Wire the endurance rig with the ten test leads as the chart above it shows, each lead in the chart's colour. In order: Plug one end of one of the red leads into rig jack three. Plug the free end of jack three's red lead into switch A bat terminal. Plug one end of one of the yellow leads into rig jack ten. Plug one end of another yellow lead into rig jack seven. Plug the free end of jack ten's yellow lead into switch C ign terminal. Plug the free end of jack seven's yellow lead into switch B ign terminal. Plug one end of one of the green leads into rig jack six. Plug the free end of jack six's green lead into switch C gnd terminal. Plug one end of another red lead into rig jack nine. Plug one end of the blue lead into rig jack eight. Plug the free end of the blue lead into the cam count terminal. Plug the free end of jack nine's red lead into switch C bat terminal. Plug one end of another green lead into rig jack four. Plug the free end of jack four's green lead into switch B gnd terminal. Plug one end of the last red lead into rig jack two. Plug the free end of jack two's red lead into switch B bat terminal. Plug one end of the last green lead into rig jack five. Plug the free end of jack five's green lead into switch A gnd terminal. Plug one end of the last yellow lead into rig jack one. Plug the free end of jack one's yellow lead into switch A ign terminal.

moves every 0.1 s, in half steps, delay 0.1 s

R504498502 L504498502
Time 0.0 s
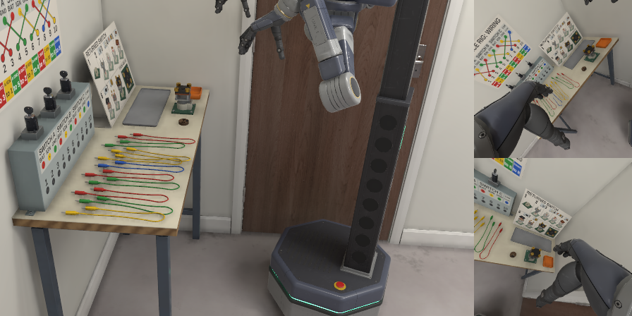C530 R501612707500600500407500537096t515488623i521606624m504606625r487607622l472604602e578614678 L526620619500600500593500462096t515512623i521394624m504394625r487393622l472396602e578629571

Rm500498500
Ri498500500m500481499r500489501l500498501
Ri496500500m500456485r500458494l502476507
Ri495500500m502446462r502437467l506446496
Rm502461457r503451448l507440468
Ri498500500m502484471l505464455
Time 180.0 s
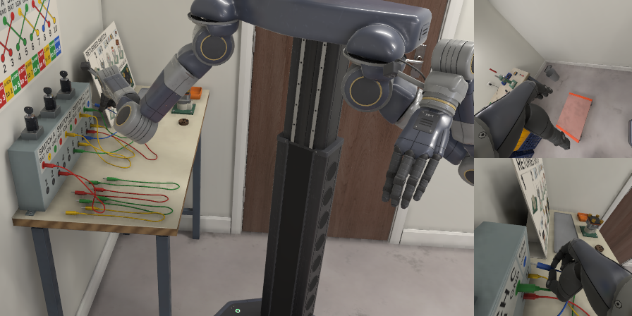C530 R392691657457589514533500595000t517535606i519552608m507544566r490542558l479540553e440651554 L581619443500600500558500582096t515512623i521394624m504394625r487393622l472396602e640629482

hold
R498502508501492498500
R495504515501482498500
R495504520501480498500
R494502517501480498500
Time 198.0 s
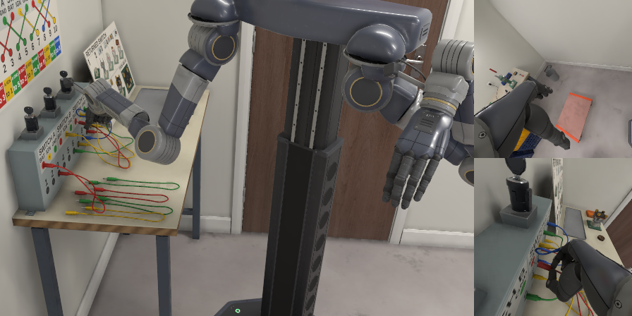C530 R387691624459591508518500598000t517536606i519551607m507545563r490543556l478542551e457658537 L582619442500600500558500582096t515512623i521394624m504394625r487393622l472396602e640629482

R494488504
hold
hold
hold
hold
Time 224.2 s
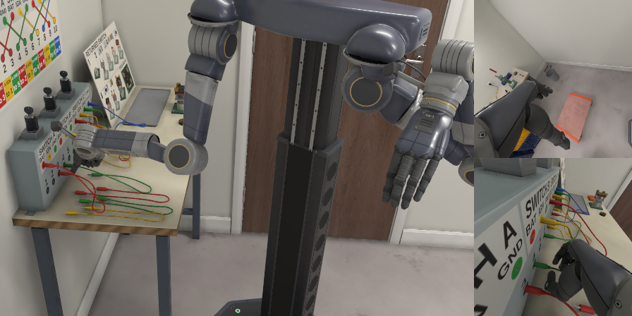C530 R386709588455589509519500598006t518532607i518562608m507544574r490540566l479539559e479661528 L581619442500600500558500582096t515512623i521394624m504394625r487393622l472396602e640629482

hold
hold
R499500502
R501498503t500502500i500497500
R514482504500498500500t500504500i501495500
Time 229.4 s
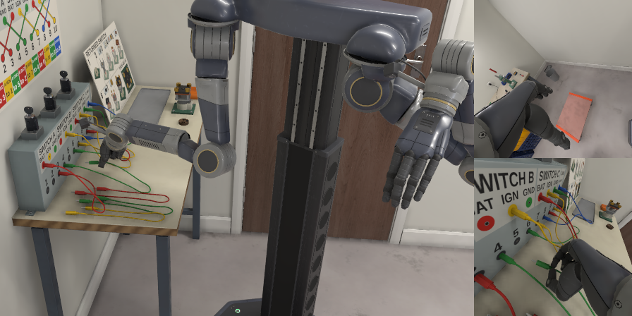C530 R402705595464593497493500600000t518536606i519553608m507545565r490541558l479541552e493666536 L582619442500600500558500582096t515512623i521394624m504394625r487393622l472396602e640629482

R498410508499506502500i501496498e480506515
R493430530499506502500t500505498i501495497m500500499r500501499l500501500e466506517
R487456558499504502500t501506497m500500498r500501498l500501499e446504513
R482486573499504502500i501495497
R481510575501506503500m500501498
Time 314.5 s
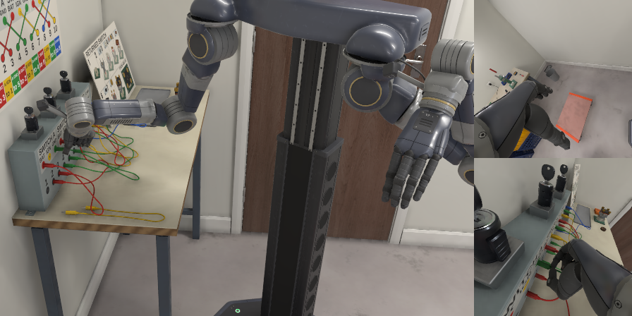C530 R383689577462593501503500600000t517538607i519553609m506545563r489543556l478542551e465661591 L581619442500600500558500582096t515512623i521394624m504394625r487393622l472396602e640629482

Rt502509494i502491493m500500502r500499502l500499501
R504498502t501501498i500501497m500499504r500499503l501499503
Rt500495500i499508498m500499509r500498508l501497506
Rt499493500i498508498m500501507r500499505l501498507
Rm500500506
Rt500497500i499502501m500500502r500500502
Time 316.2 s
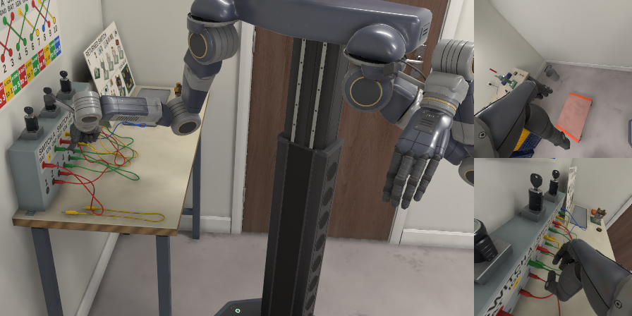C530 R389685577462592501503500600005t517532606i518562608m506544574r490540566l478539559e468662591 L582619442500600500558500582096t515512623i521394624m504394625r487393622l472396602e640629482

hold
hold
R516496483501486498500t500503500i501495500
R530494459501470494500t500504500i501494500
R527500431501466494500i501494500
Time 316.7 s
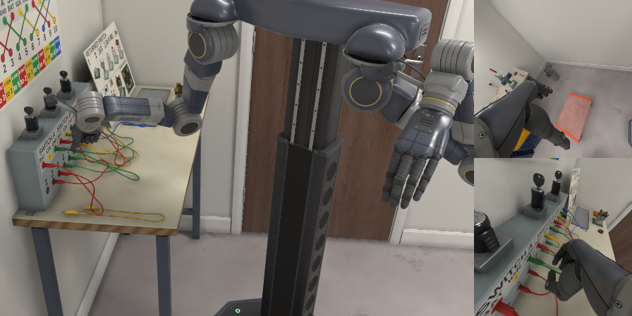C530 R392684572464593498492500600001t518535607i519558608m506544574r490540566l478539559e471663591 L581619442500600500558500582096t515512623i521394624m504394625r487393622l472396602e640629482

R515508410501466494500t500502500i500494500
R507516398501464494500t500502500i500494499
R503522398501466494500
R501538406500478496500t500502500
R501556421499490497500t500504500i500499500
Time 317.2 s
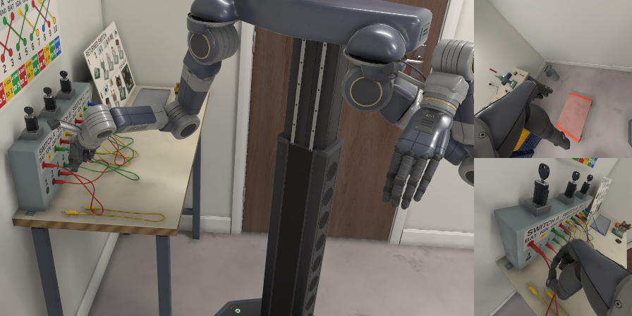C530 R395690545471595489464499593000t518538607i519551608m506544574r490540566l478539559e465663585 L581619442500600500558500582096t515512623i521394624m504394625r487393622l472396602e640629482

R503578451499498497500t500504500
R504592482499504497500t500502500
R505588502500506496500t501502498i501497498m500500499r500500499l501500499
R508572512502504496500t501507495i502492495m500500497r500500497l501501498
R507550510502504496500t502513492i503487491m500500497l501500497
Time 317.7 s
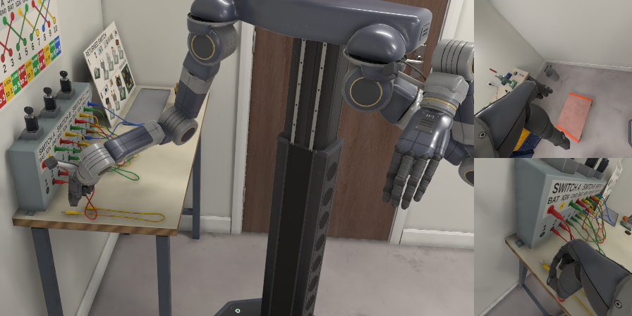C530 R396712539474596491466500594000t518540606i520551608m506544572r490540565l479539558e466665580 L581619442500600500558500582096t515512623i521394624m504394625r487393622l472396602e640629482

R505528509500506496500t502515490i503485489m500500497r500500497l501500497
R502512505i502486490m500500497r500500497l501500498
Rm500500497r500500497l500500498
Rm500500497r500500497l500500498
Rm500500497r500501497l500500498
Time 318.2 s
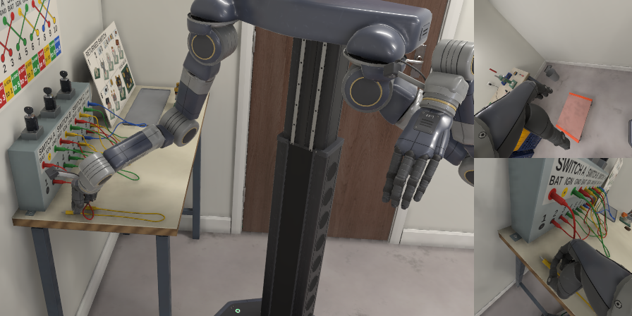C530 R396716540476597491468500595000t517540606i520550607m507544567r490540560l479539554e466665580 L581619442500600500558500582096t515512623i521394624m504394625r487393622l472396602e640629482

R501500503r500500498
R505508509t502510494i502492494m500500501r500500501l501500500
R507516514t501500498i500503498m500498504r500499503l500500502
R507522514500502500500t501492501i499511500m500500507r500500506l500500504
R505524509t500491502i498511501l500500504
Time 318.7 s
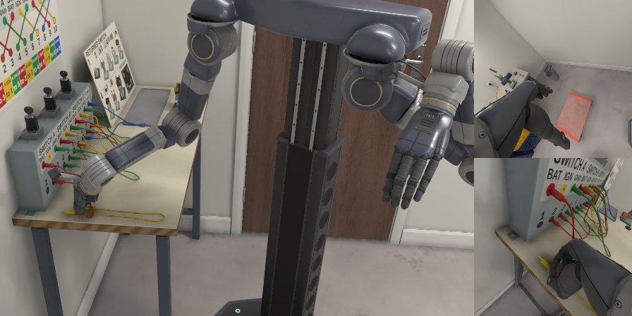C530 R397719542476597492469500595000t518539605i519554606m507543570r490539562l479539555e469666580 L581619442500600500558500582096t515512623i521394624m504394625r487393622l472396602e640629482

R502520505t500493501m499501504r500501504l500500503
R501520503i499505502m499500503
Ri499503502m500500503r500500502l500500502
R500508500i500502501m500500502
Rr500500501
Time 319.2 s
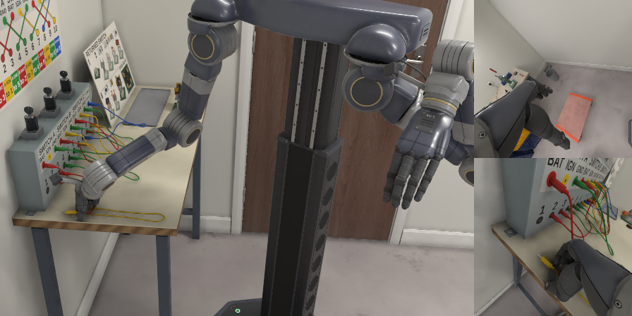C530 R397722543476597493469499595006t518532606i518563608m506543575r490540567l478539560e469666580 L582620442500600500558500582096t515512623i521394624m504394625r487393622l472396602e640629482

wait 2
Ri499500501
Rt500502501i500498501r500500499
Rt500504500i501495500m500500499
Ri501495500
Ri500494500
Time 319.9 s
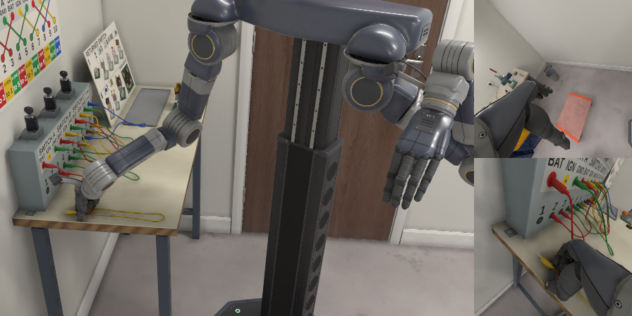C530 R397722543476597492469499595002t518535606i519560608m506543574r490540567l478539560e469666580 L582620442500600500558500582096t515512623i521394624m504394625r487393622l472396602e640629482

Ri500495500
Rt499502500i500495500
Rt500502500i501495499
Rt500500499i500498499
Rt501502498i501496497m500500498r500500498l501500498
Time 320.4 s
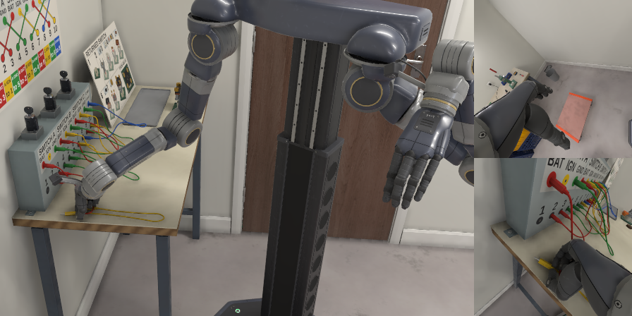C530 R397722543476597492469499595000t518537606i519554608m506543574r490540567l478539560e469666580 L582619442500600500558500582096t515512623i521394624m504394625r487393622l472396602e640629482

Rt500505497i501494496m500500497r500500497
Ri501494497m500500497r500500497l501500497
Rt500505498m500500497r500500497
Rm500500497r500500497l501500497
Rm500500497r500500497
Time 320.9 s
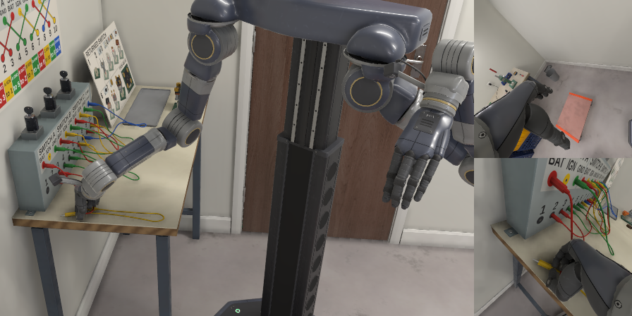C530 R397722543476597492469500595000t518537605i519553607m506543569r490540563l479539557e469666580 L582619442500600500558500582096t515512623i521394624m504394625r487393622l472396602e640629482

Rm500500497r500500497l500500498
Rm500500497l500500498
Rm500500497r500501497l500501498
hold
Rm500501498r500501497l500501498
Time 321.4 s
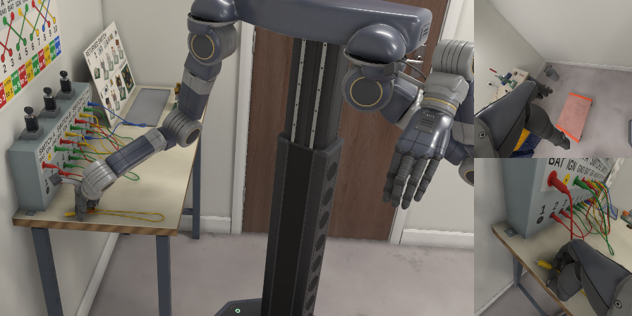C530 R397722543476597492469500595000t518537605i519553607m506543564r490541559l479540553e469666580 L582619442500600500558500582096t515512623i521394624m504394625r487393622l472396602e640629482

hold
hold
Rt501505498m500501500r500501498l500501499
hold
hold
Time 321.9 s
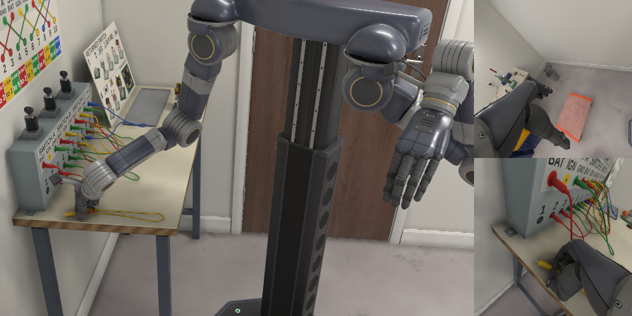C530 R397722543476597492469500595000t518537605i519553607m506545563r490542557l478541551e469666580 L582619442500600500558500582096t515512623i521394624m504394625r487393622l472396602e640629482

hold
hold
hold
hold
R502488501499504502500
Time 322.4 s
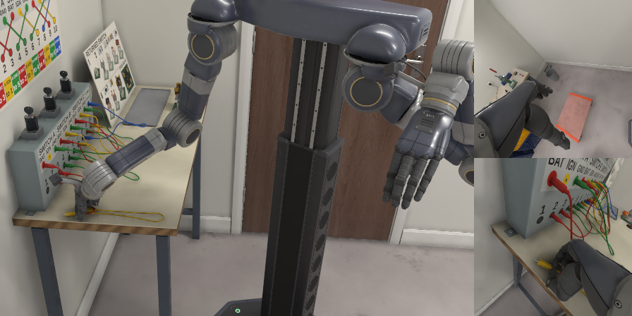C530 R397722543476597492469500595000t518537605i519553607m506545563r490542556l478542551e469666580 L582619442500600500558500582096t515512623i521394624m504394625r487393622l472396602e640629482

R501470503498510505500
R486454516498516508500
R472448533498518510500t500504499i501496499r500501500
R467466544498520510500t500502500i500498500m500500501r500500501l501500501
R470490550498520510500m500499502r500500502l501499502
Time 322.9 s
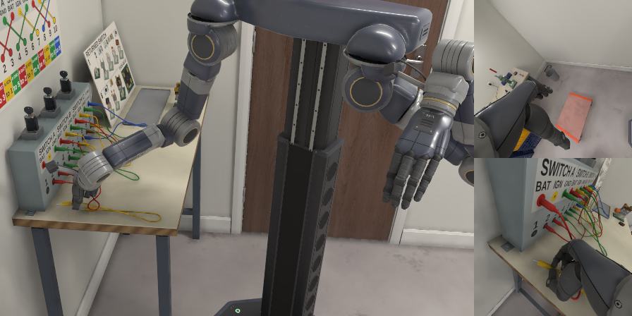C530 R393713547469595494480500598000t518537606i519553608m506545563r490543556l478542551e466665581 L581619442500600500558500582096t515512623i521394624m504394625r487393622l472396602e640629482

R478500538498518508500t500503499i500497498m500499503r500499502
R490502522498516508500l500499502
R498502508
hold
hold
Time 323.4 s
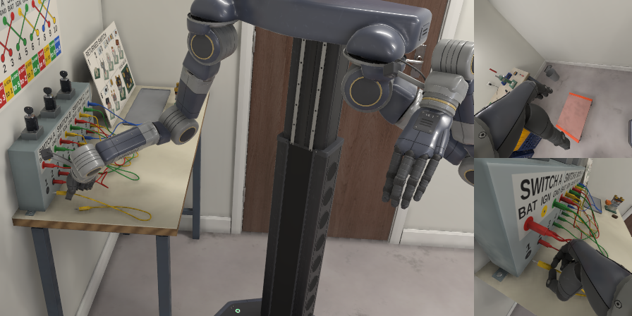C530 R389713554463593498493500600000t517536606i519553608m506544566r490542558l478540553e466664581 L581619442500600500558500582096t515512623i521394624m504394625r487393622l472396602e640629482

hold
hold
hold
R495498506500506500500
R489498510500510500500
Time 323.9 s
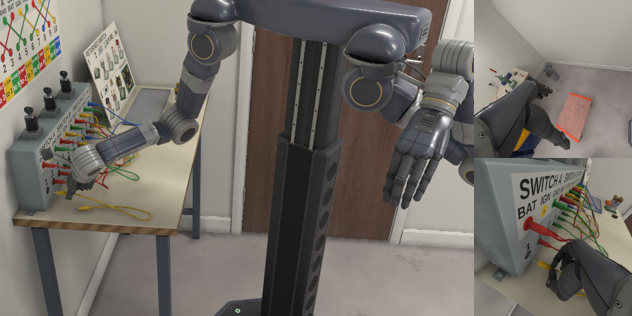C530 R389713554463593498494500600000t517537606i519553608m506544566r490542558l478540553e465664581 L581619442500600500558500582096t515512623i521394624m504394625r487393622l472396602e640629482

R486498507498508499500
R488498503
R490498502
R490498502
R492496498
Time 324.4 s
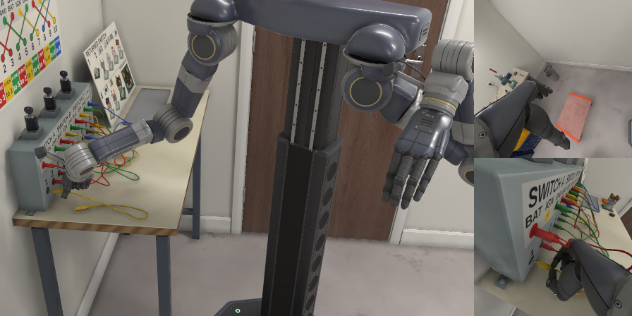C530 R385712555463593499498500600000t517537606i519553608m506544566r490542558l478540553e461663581 L581619442500600500558500582096t515512623i521394624m504394625r487393622l472396602e640629482

R495492496
R495490496i501496498m500500501r500500501
R494490495t501504498
R495492496t501505498i501495497m500501499r500501499l501501499
Ri501494497m500501498r500501498
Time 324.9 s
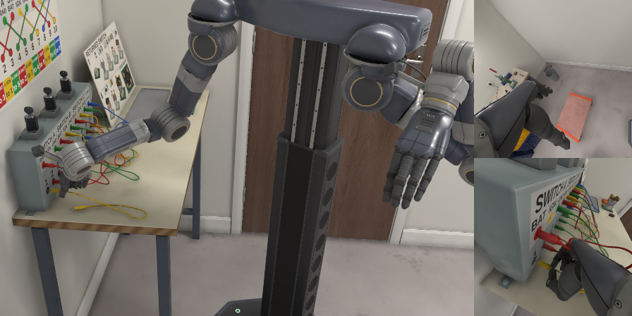C530 R385711554463593499499500600000t518537606i519554608m506544566r490542559l478540554e459662580 L582619442500600500558500582096t515512623i521394624m504394625r487393622l472396602e640629482

Rt500506497i501493496m500501498r500501498l500501498
Rt501506497m500500498r500501498
R496498500t501508496i502492495r500500499
R491498500t502513493i503487492
R486496498t502515491i503485490
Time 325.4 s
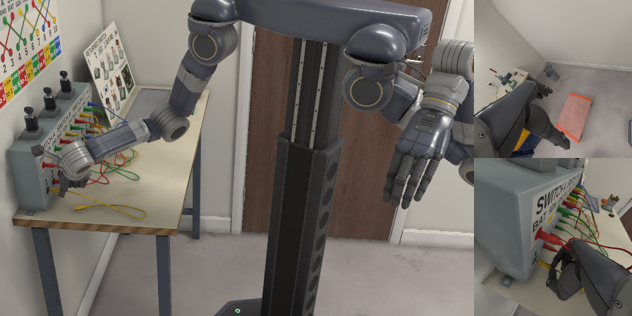C530 R385710554463593499499500600000t518538606i520553608m506545563r490543557l478541551e459662580 L582619442500600500558500582096t515512623i521394624m504394625r487393622l472396602e640629482

R484498497
R480498500t502515491
R474496499r499501499e473484505
R470496499e465478510
Re473482507
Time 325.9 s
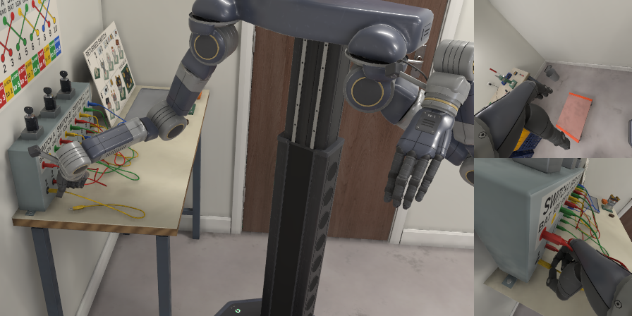C530 R383711553464593500499500600000t518539606i519554609m506545563r490543556l478541551e454659581 L582620442500600500558500582096t515512623i521394624m504394625r487393622l472396602e640629482

hold
R491494500
R504494502
R506496501
Rt502515491i504484489
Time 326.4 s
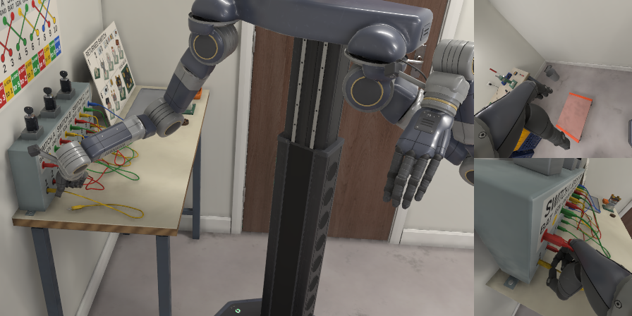C530 R382710553463593499499500600000t518539606i519554609m506545563r489543556l478542551e455659582 L581619442500600500558500582096t515512623i521394624m504394625r487393622l472396602e640629482

hold
hold
hold
hold
R502498501
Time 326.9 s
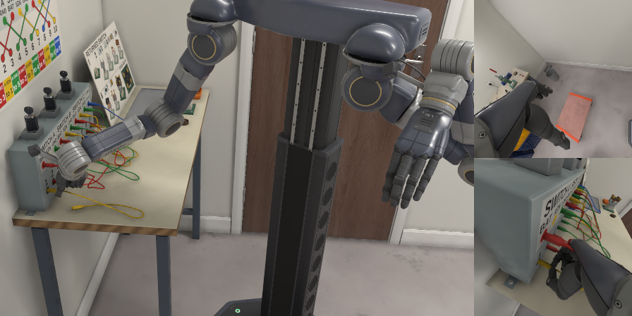C530 R382710553463593499498500600000t518539606i519554609m506545563r489543556l478542551e455659582 L581619442500600500558500582096t515512623i521394624m504394625r487393622l472396602e640629482

hold
hold
hold
R502498501
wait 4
Rt501510494i502490492m500500502r500499502l500500501
Rt500500498i500501497m500499507r501498506l500500503
Rt499494500i499507498m500498508l501498508
Rt499493501i498508499m500499508
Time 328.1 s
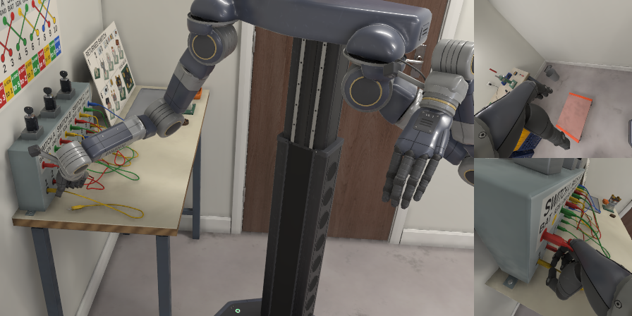C530 R383710553463593499498500600000t518537605i519556607m506543569r490541561l478541555e455659582 L581619442500600500558500582096t515512623i521394624m504394625r487393622l472396602e640629482

R502498501t499494501i498507500r500500502l501498503
Rt500498500i499504500r500500502l500500501
Ri499502500m500501501l500500501
Rr500500502
hold
R504498502i500499500r500499501
R511496501r500499501
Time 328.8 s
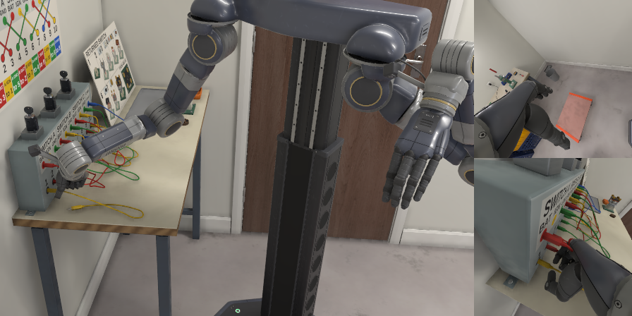C530 R383710553463593499498500600007t518532606i518564608m506544574r490541565l478539560e456659582 L581619442500600500558500582096t515512623i521394624m504394625r487393622l472396602e640629482

R517492501i500498500
R522480501
R523474502
R515484500
hold
